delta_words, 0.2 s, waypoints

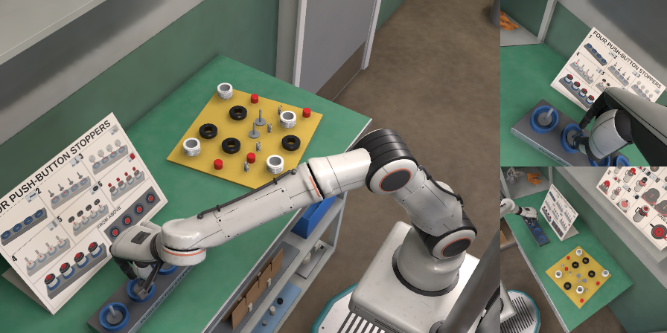R -259 1118 662, -5 100 3, -82 -6 57, 7, tips 21 46 177, 22 87 178, 9 62 101, -14 57 91, -31 56 81. Base. Camera 1201, 0 74 67, 100 0 0

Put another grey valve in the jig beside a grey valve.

R right 2 up 13 away 3 tipaway 0 open 1t500500501i500500500m499500502r500501502l500500502 B500500500
